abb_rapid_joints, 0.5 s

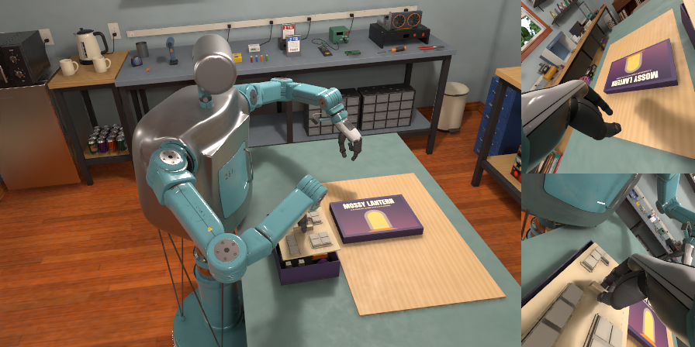R joints 72 35 -69 109 96 -77 -51, 387 -66 112, 8 -1 -100, -47 88 -5, 6, tips 15 36 124, 21 57 126, 4 58 125. L joints 18 74 -10 125 68 -64 18, 440 337 136, 0 0 -100, -94 35 0, 11, tips 16 -28 125, 15 -65 126, 7 -43 74. Torso joints 308. Base. Camera 675 -987 958, -34 76 -56, 93 37 -6
T_ROB_R: MoveAbsJ [72.1,35.3,-69.1,109.1,96.4,-76.9,-51.3], vmax, fine, tool0;
T_ROB_R: g_MoveTo 5.8;
T_ROB_R: Set_thumb [14.9,36.5,124.4];
T_ROB_R: Set_index [21.2,56.7,125.8];
T_ROB_R: Set_middle [3.9,57.8,125.3];
T_ROB_L: MoveAbsJ [18.5,74.3,-9.9,124.7,67.7,-64.4,17.7], vmax, fine, tool0;
T_ROB_L: g_MoveTo 10.6;
T_ROB_L: Set_thumb [15.6,-28.3,124.6];
T_ROB_L: Set_index [15.0,-64.5,125.6];
T_ROB_L: Set_middle [6.5,-43.3,74.0];
Set_torso [307.9];
Set_base [0.0,0.0,0.0];

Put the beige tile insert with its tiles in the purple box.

T_ROB_R: MoveAbsJ [72.1,34.9,-69.3,109.6,97.3,-78.0,-52.4], vmax, fine, tool0;
T_ROB_R: g_MoveTo 0.0;
T_ROB_R: Set_thumb [19.7,68.6,109.3];
T_ROB_R: Set_index [19.4,33.7,114.8];
T_ROB_R: Set_middle [4.9,46.5,120.0];
T_ROB_L: MoveAbsJ [18.4,74.4,-9.9,124.8,67.6,-64.4,17.8], vmax, fine, tool0;
T_ROB_L: g_MoveTo 11.0;
T_ROB_L: Set_thumb [15.7,-28.1,124.7];
T_ROB_L: Set_index [15.3,-64.6,125.6];
T_ROB_L: Set_middle [6.5,-43.3,74.2];
Set_base [0.1,0.0,0.0];
